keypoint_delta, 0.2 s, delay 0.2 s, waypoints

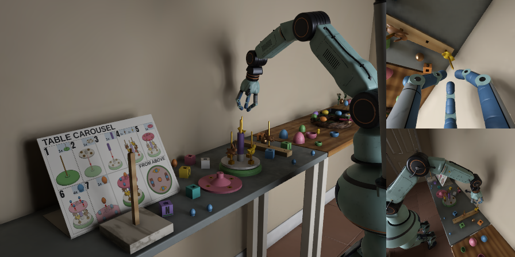R 246 360 1697, -15 95 26, -68 -29 67, 19, tips 0 -17 146, 15 9 146, -15 9 147. Base. Camera 1354, -1 26 97, 100 2 0

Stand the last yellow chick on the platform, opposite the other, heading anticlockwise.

R499501502504502499498498505t500500500i500500500m500500500 B500500500
